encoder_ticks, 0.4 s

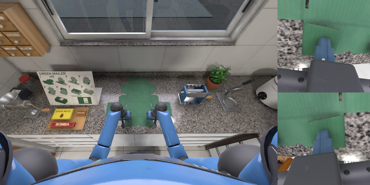R joints -13 -4 103 15 -95 15, 400 -87 28, 0 26 -97, -1 -97 -26, 0. L joints -15 -4 102 15 -95 16, 401 74 29, 0 -26 -97, 0 -97 26, 0. Torso joints 836. Base. Head -1 56. Camera 102 -1 850, 57 -1 -82, -1 -100 0
1905,1997,3216,2215,968,2214,0,1883,2006,3210,2216,971,2231,0,836,0,0,2048,2039,2680

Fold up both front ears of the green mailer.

1858,2009,3207,2153,960,2254,1,1838,2018,3200,2156,960,2270,0,836,0,0,2048,2039,2679
